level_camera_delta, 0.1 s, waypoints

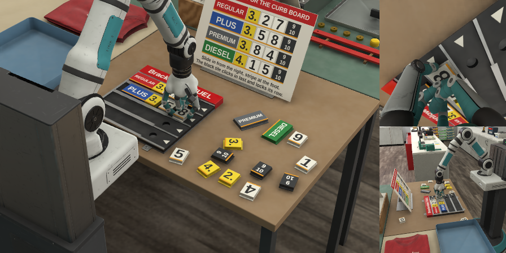R -24 1248 1610, 0 100 0, -81 0 59, 41, tips 0 -27 148, -20 7 93, 16 25 148, -16 24 148, 13 4 121. Base. Camera 1280, 0 63 78, 100 0 0

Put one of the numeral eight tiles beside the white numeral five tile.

R498500502501500499486t500524487i500500501m494482492r505482492l502500498 B500500500
